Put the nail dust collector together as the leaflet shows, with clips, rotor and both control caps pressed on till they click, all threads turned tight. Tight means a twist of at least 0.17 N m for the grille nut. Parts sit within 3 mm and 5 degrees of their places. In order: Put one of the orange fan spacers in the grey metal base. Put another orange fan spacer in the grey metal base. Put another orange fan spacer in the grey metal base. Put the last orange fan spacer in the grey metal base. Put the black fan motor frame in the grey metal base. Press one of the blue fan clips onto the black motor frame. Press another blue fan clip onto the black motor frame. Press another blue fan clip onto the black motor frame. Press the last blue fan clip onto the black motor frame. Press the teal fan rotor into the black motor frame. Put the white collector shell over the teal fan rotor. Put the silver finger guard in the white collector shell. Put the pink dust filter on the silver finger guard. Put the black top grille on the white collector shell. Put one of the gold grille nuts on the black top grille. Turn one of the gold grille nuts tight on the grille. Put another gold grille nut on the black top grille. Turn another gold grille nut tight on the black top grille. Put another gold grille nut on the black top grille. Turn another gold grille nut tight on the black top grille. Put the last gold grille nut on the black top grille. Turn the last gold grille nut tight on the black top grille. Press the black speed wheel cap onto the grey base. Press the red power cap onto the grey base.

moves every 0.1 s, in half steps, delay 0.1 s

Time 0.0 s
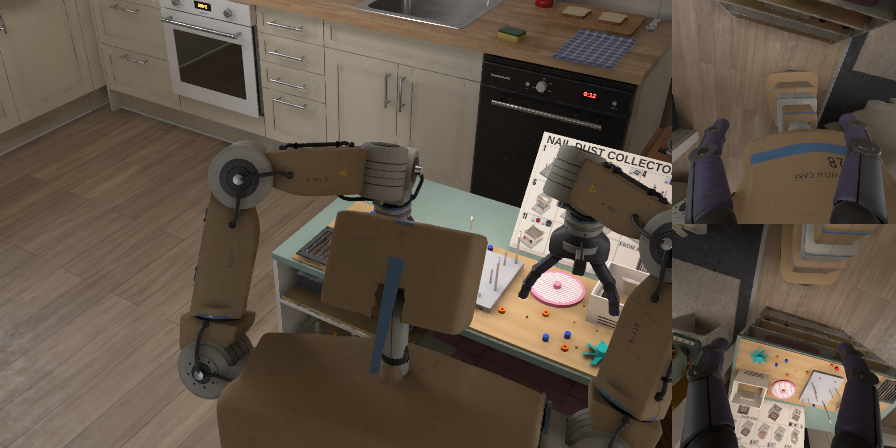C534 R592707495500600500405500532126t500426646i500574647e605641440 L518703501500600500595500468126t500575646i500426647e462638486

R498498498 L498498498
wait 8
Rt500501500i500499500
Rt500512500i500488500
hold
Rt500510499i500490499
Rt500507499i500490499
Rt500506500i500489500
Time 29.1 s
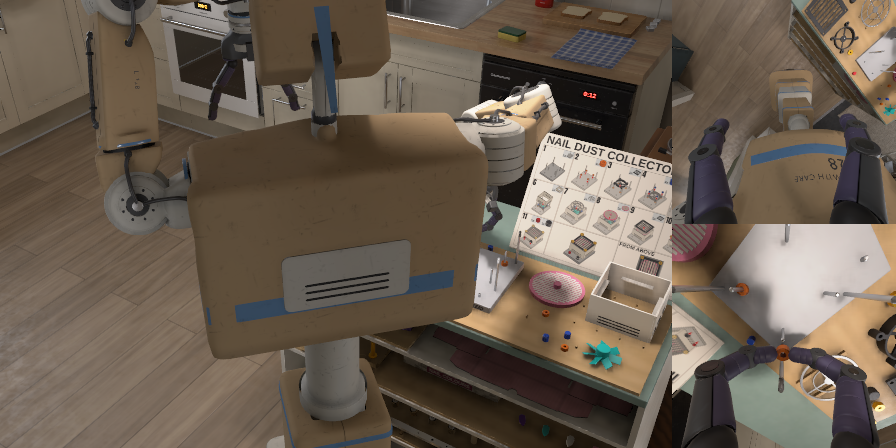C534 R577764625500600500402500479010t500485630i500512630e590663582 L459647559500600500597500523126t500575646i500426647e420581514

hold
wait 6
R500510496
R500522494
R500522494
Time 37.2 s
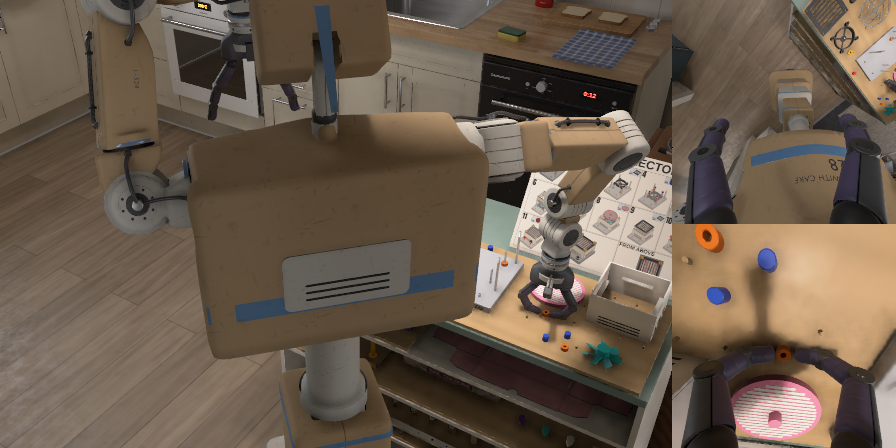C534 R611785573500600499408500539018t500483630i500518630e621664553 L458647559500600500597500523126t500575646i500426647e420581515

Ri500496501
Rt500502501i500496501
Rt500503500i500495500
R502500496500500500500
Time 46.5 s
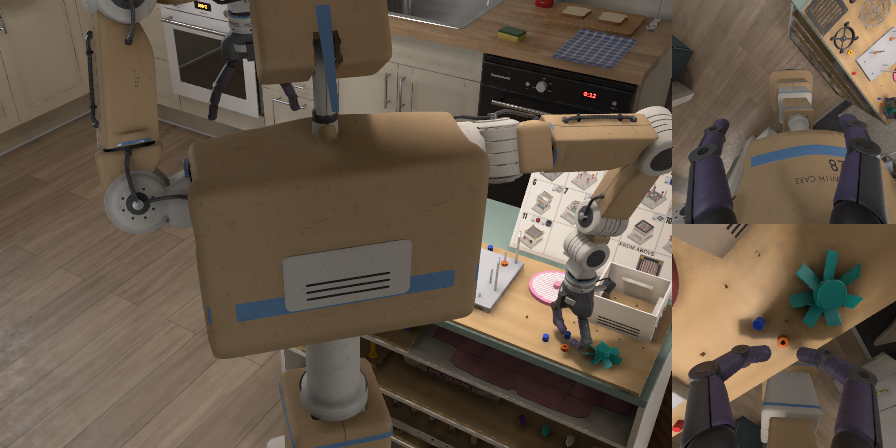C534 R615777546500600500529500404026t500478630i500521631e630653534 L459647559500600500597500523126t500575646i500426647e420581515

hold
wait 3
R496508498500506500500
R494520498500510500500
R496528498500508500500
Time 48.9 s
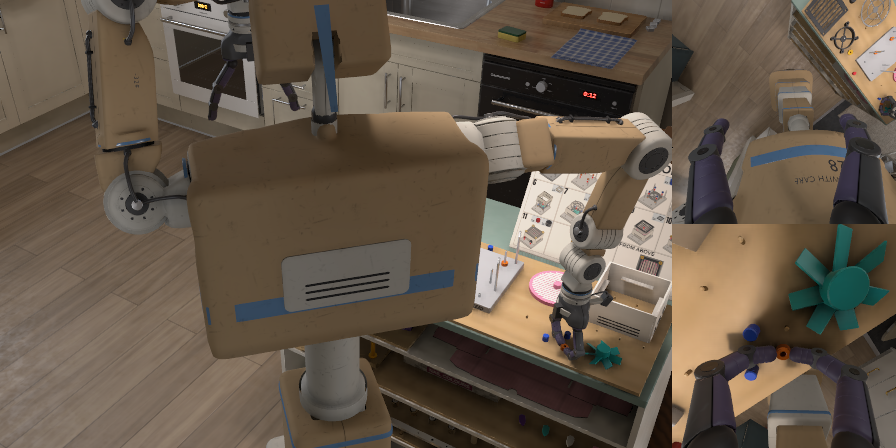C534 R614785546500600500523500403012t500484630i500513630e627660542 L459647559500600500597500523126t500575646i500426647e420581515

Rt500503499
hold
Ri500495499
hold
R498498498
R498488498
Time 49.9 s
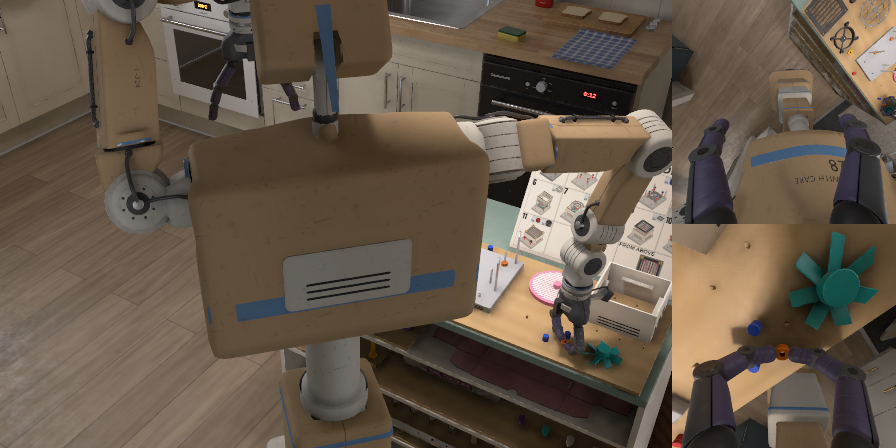C534 R614780546500600500523500403010t500484629i500512630e629656538 L459647559500600500597500523126t500575646i500426647e420581515

R465448550500458500500
R455442567500444500500
R449438577500436500500
R447434583500432500500
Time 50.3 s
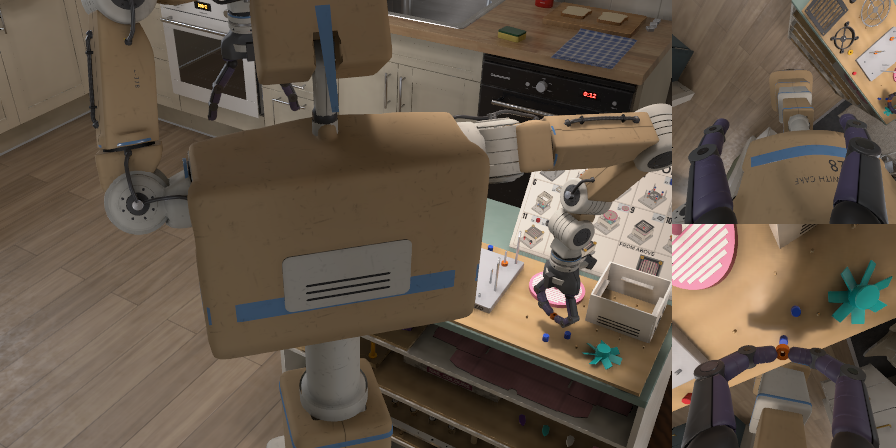C534 R608769557499600500550500414010t500485630i500512630e630652535 L459647559500600500597500523126t500575646i500426647e420581515

R447436583498432500500
R443440587498428500500
R441452587500426498500
R443470585500428498500
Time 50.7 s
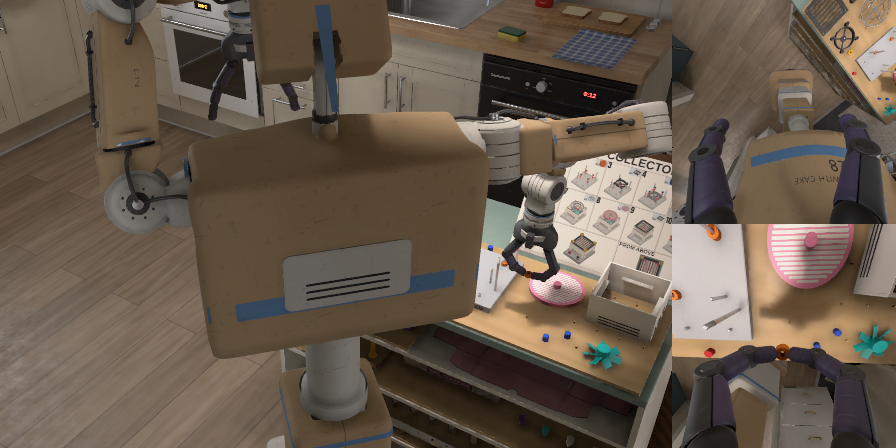C534 R596755576499600500587501451010t500485630i500512630e627653545 L459647559500600500597500523126t500575646i500426647e420581515

R447486577500436500500
R459498559500450500500e461516555
R469510544500464500500i500494497e467518542
R484532520502480500500e476524526
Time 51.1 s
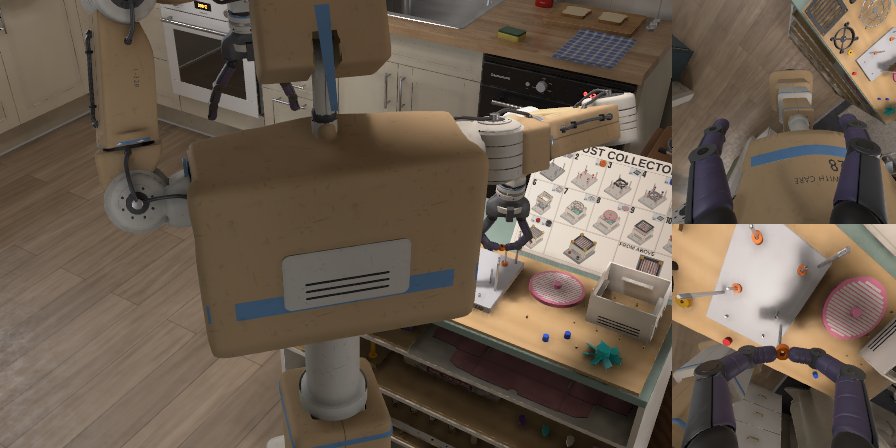C534 R586752593500600499600500497010t500485630i500512630e618656560 L459647559500600500597500523126t500575646i500426647e420581515

R492548506502492500500
R498544500
R498530498
R498514496502500500500
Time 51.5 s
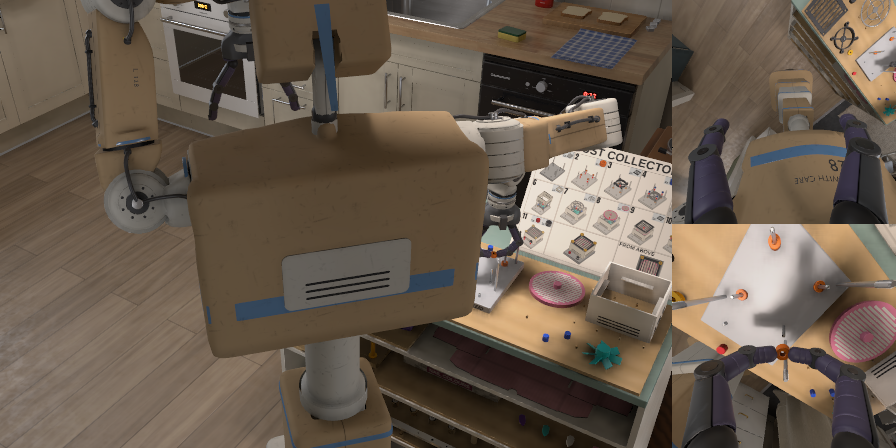C534 R584761596500600499600500506010t500485630i500512630e614661564 L459647559500600500597500523126t500575646i500426647e420581515

hold
hold
hold
hold
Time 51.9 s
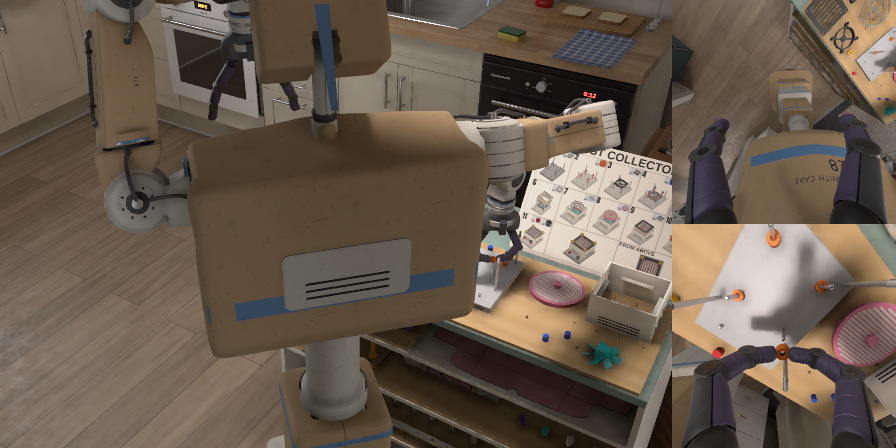C534 R584763596500600500600500507010t500485630i500512630e613662564 L459647559500600500597500523126t500575646i500426647e419581515

hold
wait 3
R498510498
R498522500
R500524498
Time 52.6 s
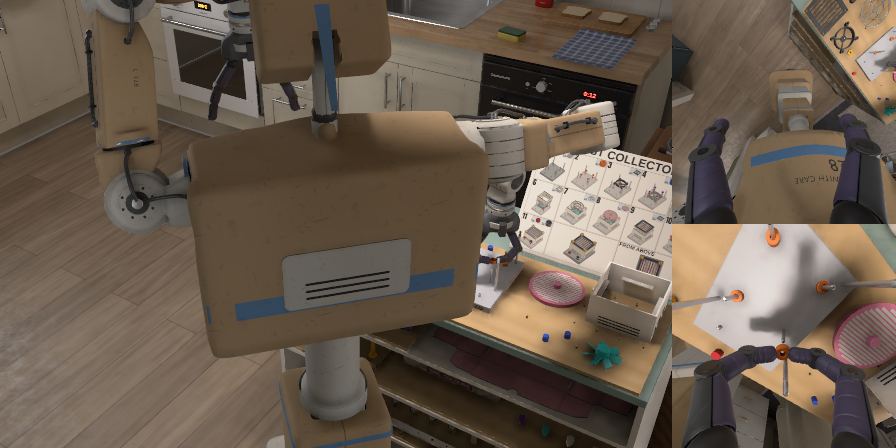C534 R584765596500600500600500507010t500485630i500512630e613662564 L459647559500600500597500523126t500575646i500426647e420581515

R500522498
R498522498
R498524496
R498532496
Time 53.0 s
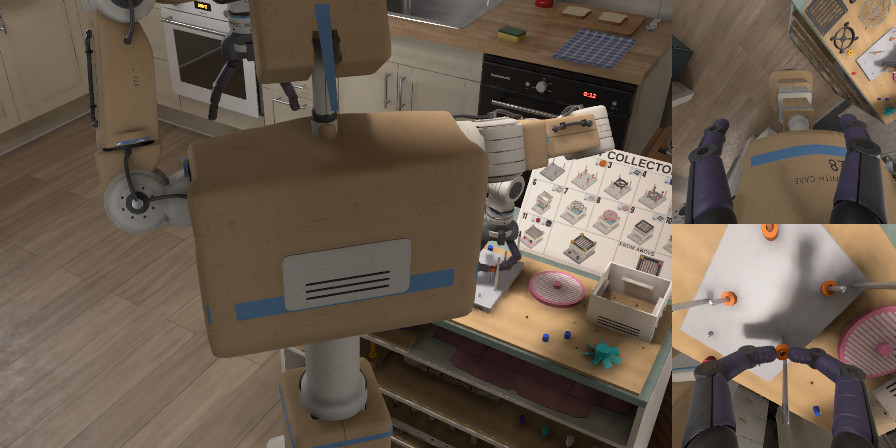C534 R584771597500600499600500506010t500485630i500512630e611665566 L459647559500600500597500523126t500575646i500426647e420581515

R498538496
R498532498
R498518498
R498506498
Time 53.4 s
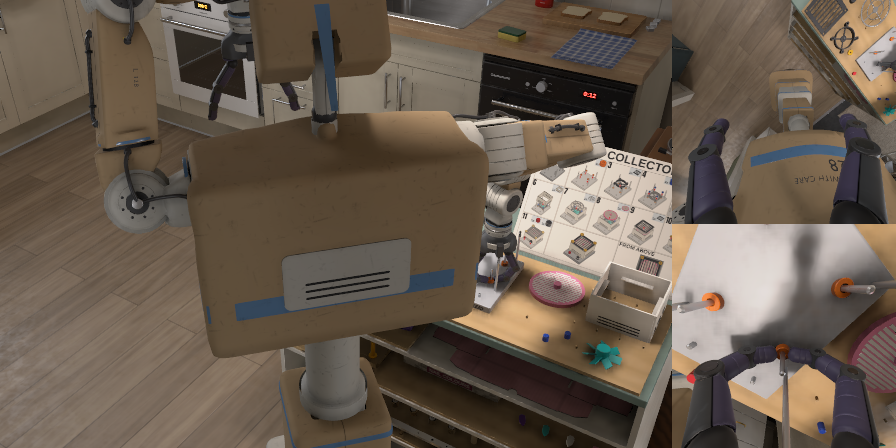C534 R584779597500600499600500506010t500485630i500512630e608670567 L459647559500600500597500523126t500575646i500426647e420581515

hold
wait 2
Rt500503499i500495498
Rt500501500i500498500
Rt500499500i500501500
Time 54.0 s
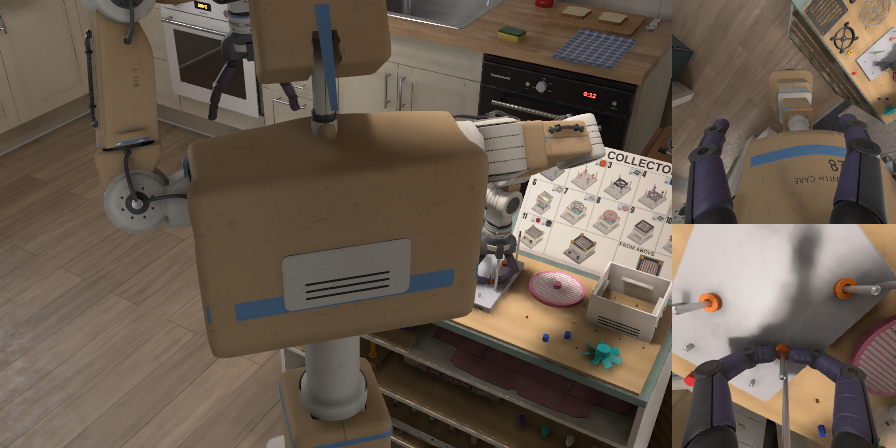C534 R584780597500600500600500506010t500485629i500512630e608671567 L459647559500600500597500523126t500575646i500426647e420581515

Rt500497500i500503500
Rt500495500i500505500
Rt500492500i500510500
Rt500492501i500511501
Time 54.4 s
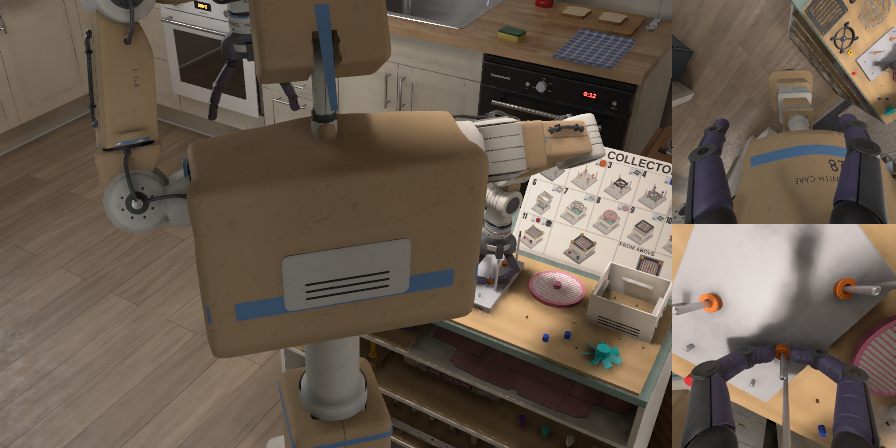C534 R584780597500600500600500506015t500482629i500514630e608671567 L459647559500600500597500523126t500575646i500426647e420581515

Rt500493501i500510501
Ri500507501
Rt500497501
Rt500501501i500500501
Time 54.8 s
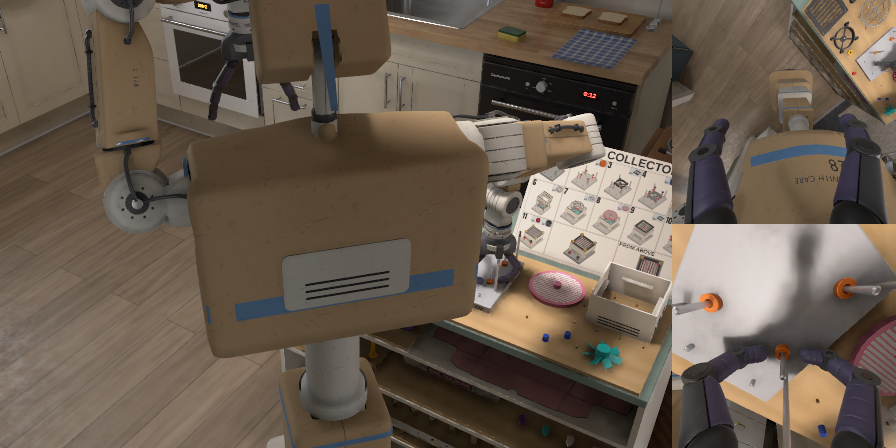C534 R583780597500600500600500506033t500474629i500524630e608671567 L459647559500600500597500523126t500575646i500426647e420581515

Rt500506500i500498500
R500496496t500508498i500494498
R500482496i500494498
R498462498t500503499
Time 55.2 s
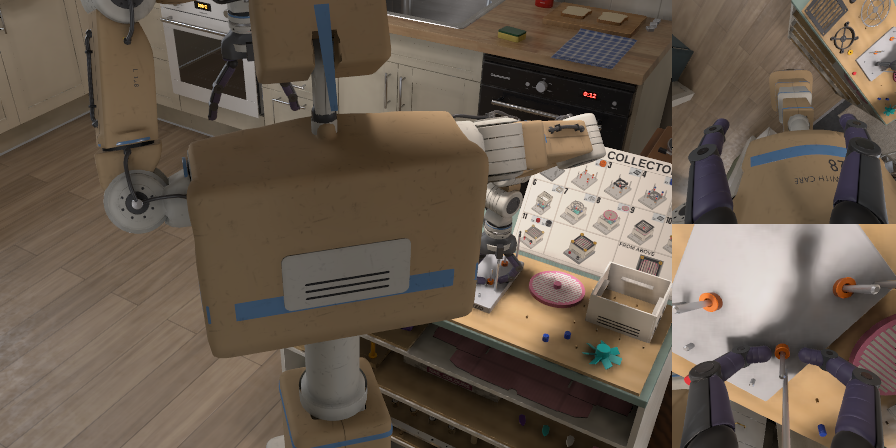C534 R584779596500600500600500506025t500480629i500522629e608670567 L459647559500600500597500523126t500575646i500426647e420581515

R498438498
R494422500500504500500t500496502i500500502
R482420504500516500500t500496502i500502502
R468426508498532500500
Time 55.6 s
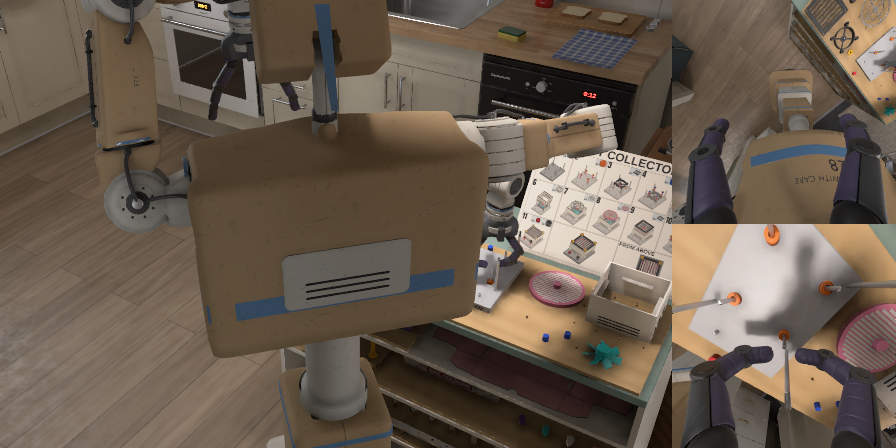C534 R583766597499600501600501504023t500480629i500519629e612664565 L459647559500600500597500523126t500575646i500426647e420581515

R450434513498552500500
R434444517498568498500
R424464519498576498500e451496547
R420486521498580500500e441496551
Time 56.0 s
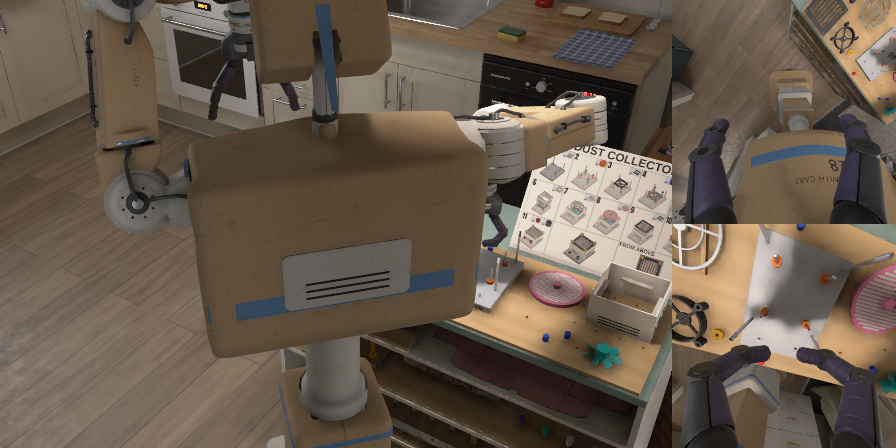C534 R571753600500600500593500463026t500478630i500521630e609661569 L459647559500600500597500523126t500575646i500426647e420581515

R418498521498586500500e433504549
R418504521500586500500e429506545
R416512521500586500500e423512541
R418518521500586498500e418524535
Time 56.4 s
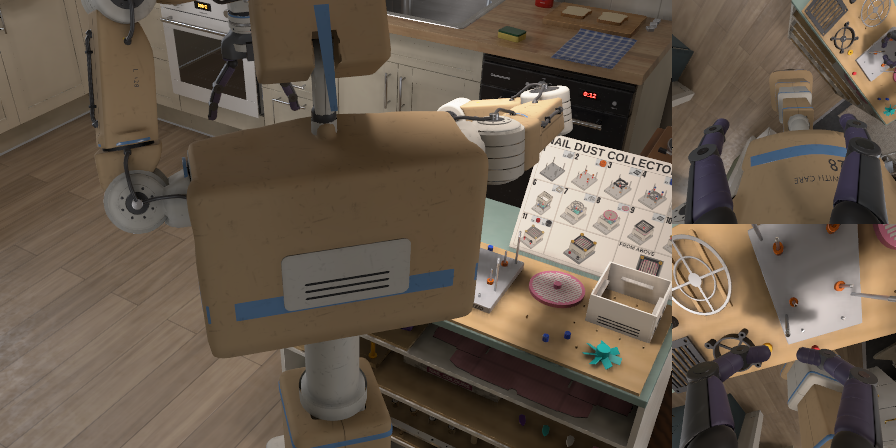C534 R553754606499600500551500414026t500478630i500521630e596661579 L459647559500600500597500523126t500575646i500426647e420581515

R420522521500584498500e420530525
R420524519502584500500e418528521
R420522519502582500500e418528513
R424520517502578500500
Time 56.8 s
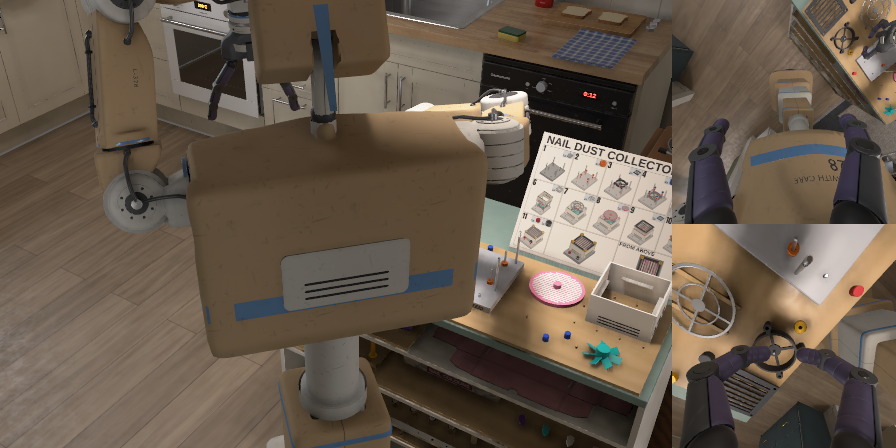C534 R536759611500600499490499401026t500478630i500521630e578666586 L459647559500600500597500523126t500575646i500426647e420581515

R438516515502564500500
R454512511502548500500
R474512504502528500500
R488512500502514500500
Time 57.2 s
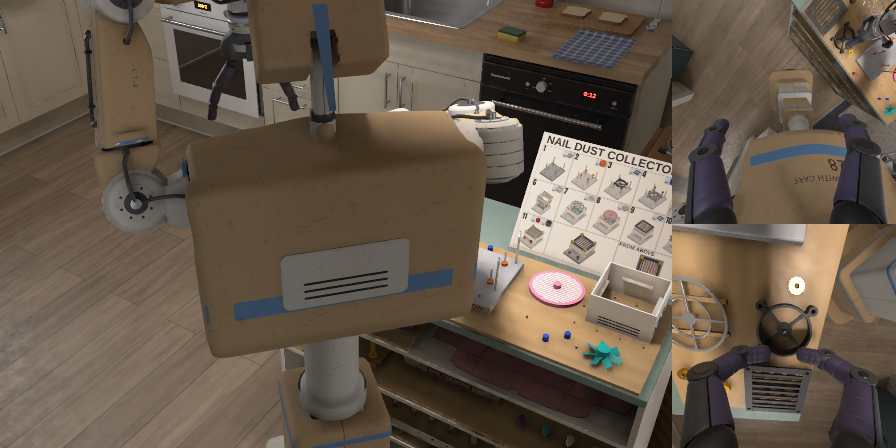C534 R523763615500600499448500414026t500478630i500521630e563671587 L458647559500600500597500523126t500575646i500426647e420581515

R496506500
R498500498
hold
hold
hold
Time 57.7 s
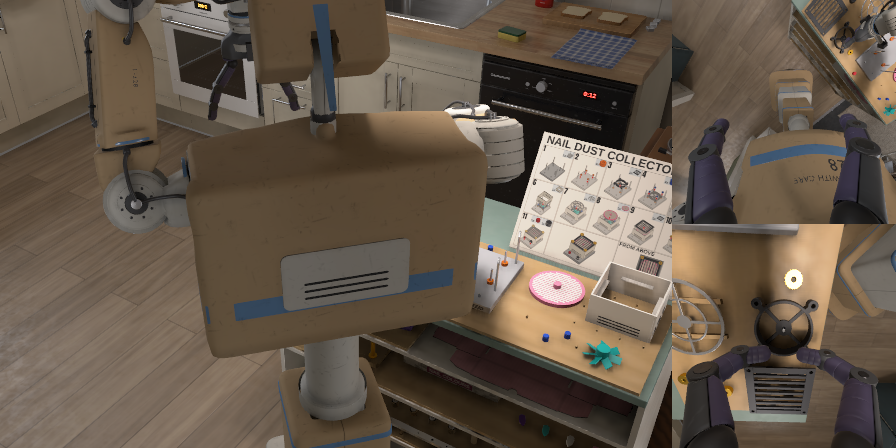C534 R523765615500600500445500416026t500478630i500521630e560673586 L459647559500600500597500523126t500575646i500426647e420581515

hold
R500496496
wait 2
Ri500501501
Rt500495505i500506505
Rt500479515i500522515
Rt500464516i500540516
Rt500460510i500544510
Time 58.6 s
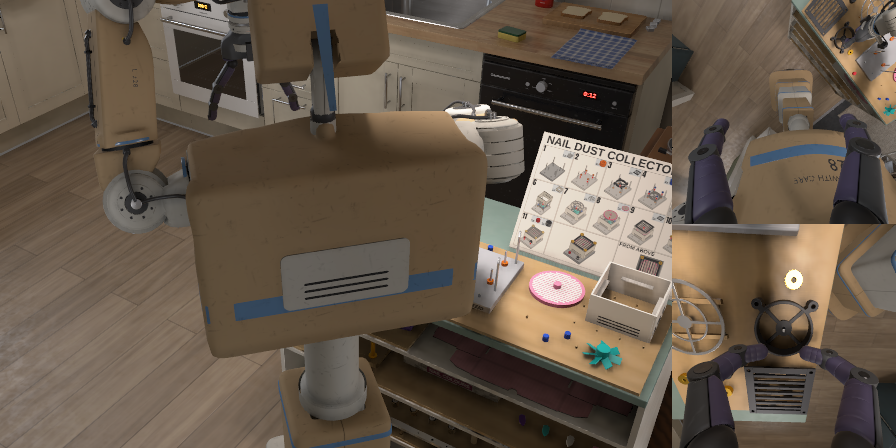C534 R523765615500600500445500416042t500470637i500529637e561673586 L459647559500600500597500523126t500575646i500426647e420581515

Rt500473502
hold
Rt500492499i500505499
Rt500496499
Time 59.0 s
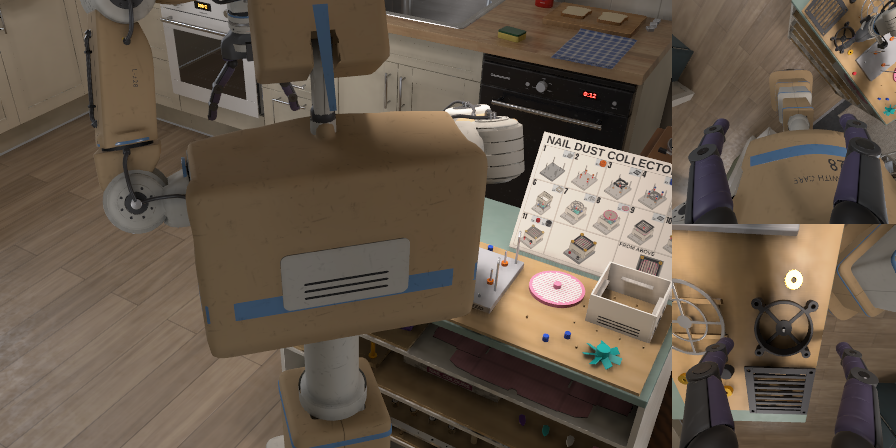C534 R523765615500600500445500416125t500431647i500572647e561673586 L459647559500600500597500523126t500575646i500426647e420581515

R500498496t500504499i500495499
R500504496t500510500i500489500
R500512496t500505501i500491502
R500516496t500502500i500498500
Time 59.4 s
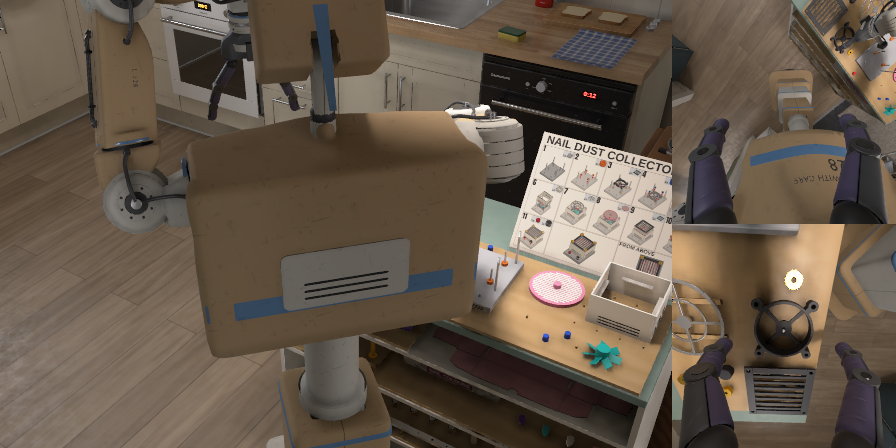C534 R523766615500600500445500416118t500433646i500567647e561673586 L459647559500600500597500523126t500575646i500426647e420581515

R500516496t500501499i500498499
R500516496500500500500i500499499
R498516498t500501500i500497500
R498516498t500512502i500482502
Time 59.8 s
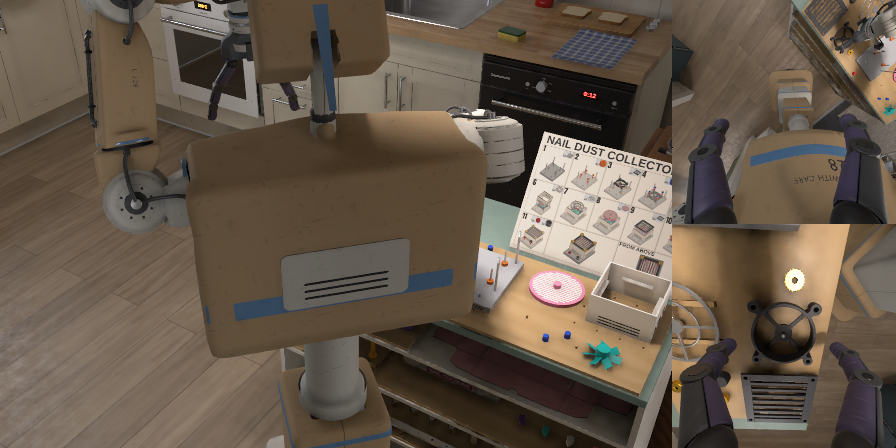C534 R523770615500600500445500416111t500435646i500563647e559675585 L459647559500600500597500523126t500575646i500426647e420581515

R500516496t500504501i500494501
R500520496t500498499i500504499
R500524498
R498520498
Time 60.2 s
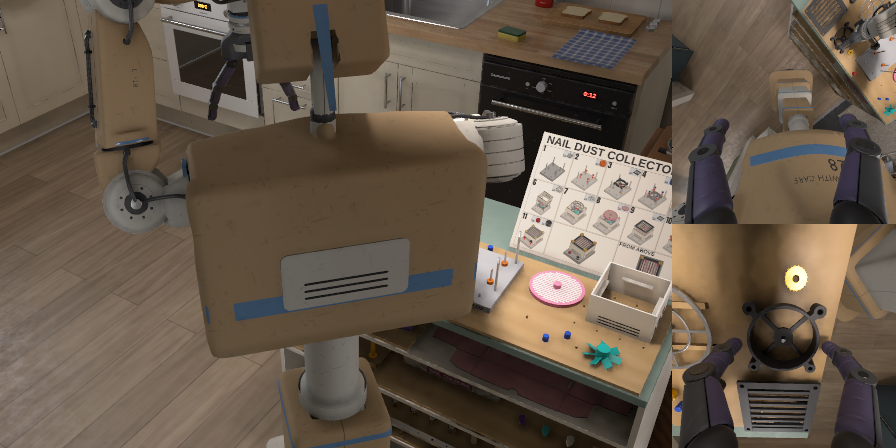C534 R523775615500600500445500416099t500440647i500556648e557678584 L459647559500600500597500523126t500575646i500426647e420581515

R500516496i500503499
hold
hold
R500496496
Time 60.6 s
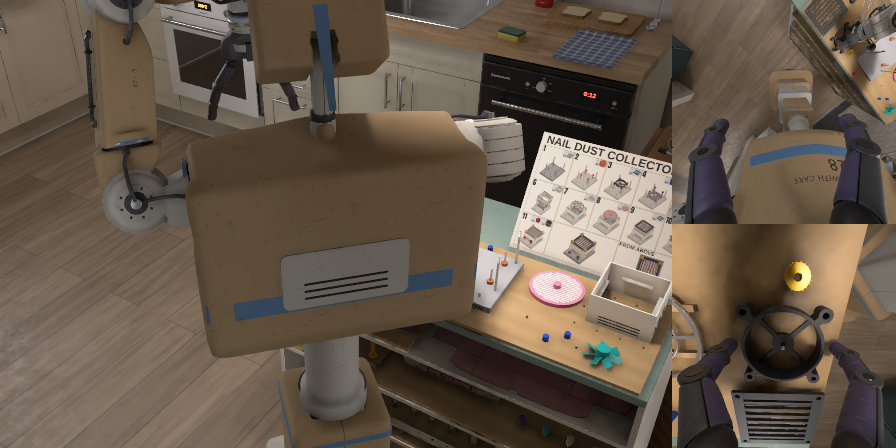C534 R523779615500600500445500416109t500437646i500562647e554680583 L459647559500600500597500523126t500575646i500426647e420581515

Rt500507500i500495500
hold
Rt500505500i500495500
Ri500495500
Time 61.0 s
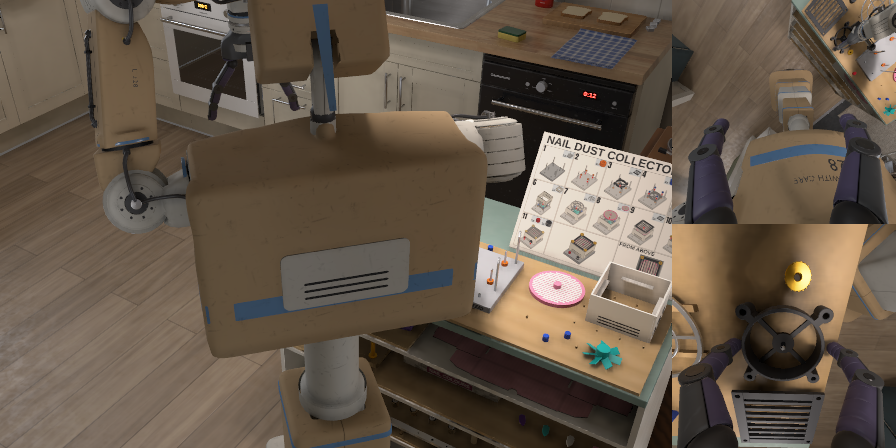C534 R523779615500600500445500416098t500443646i500558647e554680583 L459647559500600500597500523126t500575646i500426647e420581515

Ri500495500
Rt500501500i500495500
Rt500503500i500495500
Rt500504500i500495500
Rt500499500i500499500
Rt500508501i500486501
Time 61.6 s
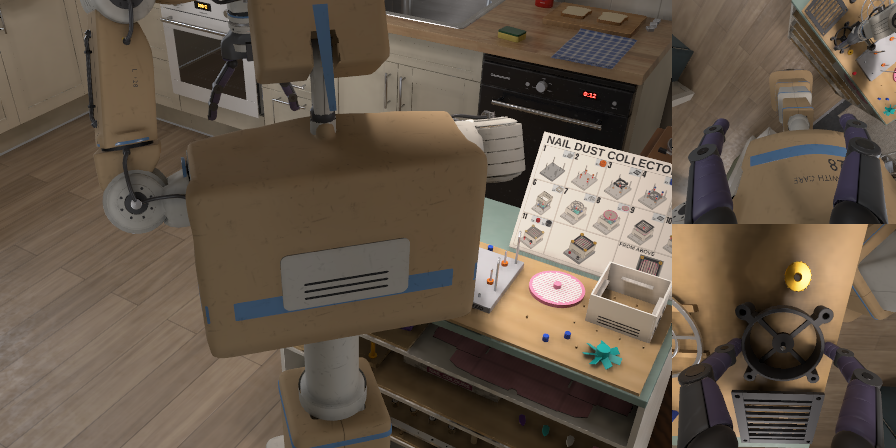C534 R523779615500600500445500416090t500444646i500552647e554680583 L459647559500600500597500523126t500575646i500426647e420581515

Rt500517500i500473498
Rt500525499i500463495
Ri500465495
Rt500527498i500463494
hold
Rt500526498
hold
R500494496
R500486496
R500472498
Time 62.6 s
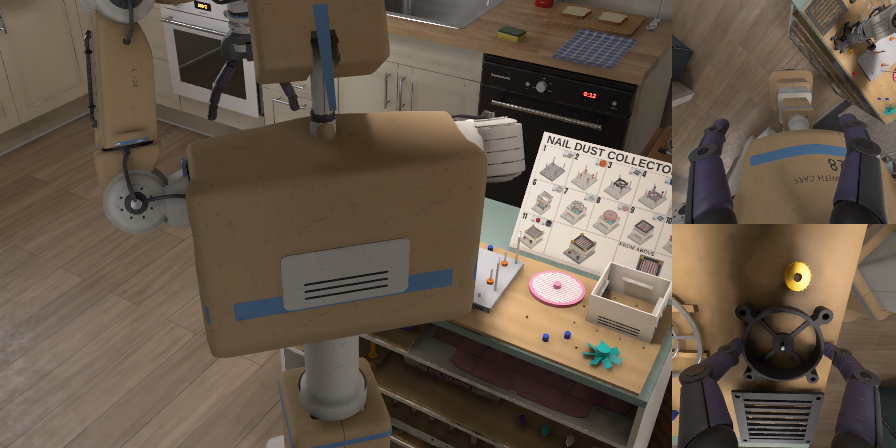C534 R523779615500600500445500416087t500446646i500550647e555680583 L459647559500600500597500523126t500575646i500426647e420581515

R506450498
R518430496
R534414494e558452517
R552406493e568430517
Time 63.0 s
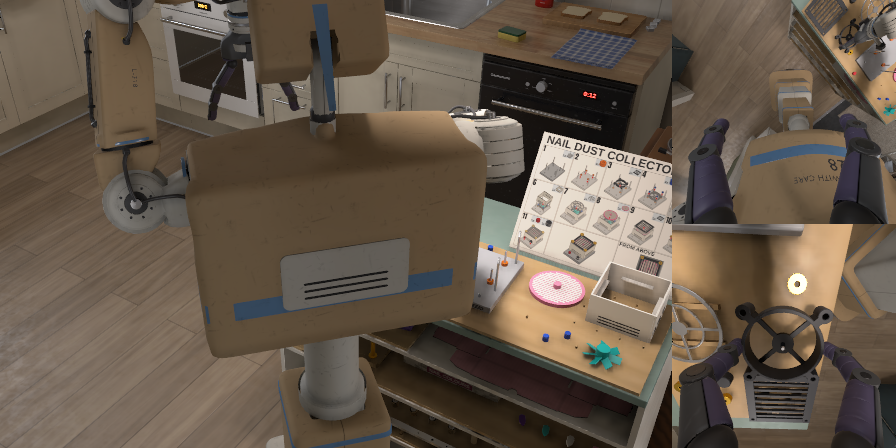C534 R525767615500600501445500416087t500446646i500550647e561675585 L458647559500600500597500523126t500575646i500426647e420581515

R562406493e568418513
R566416491e564418505
R578444489e564440495
R594470489e576466479
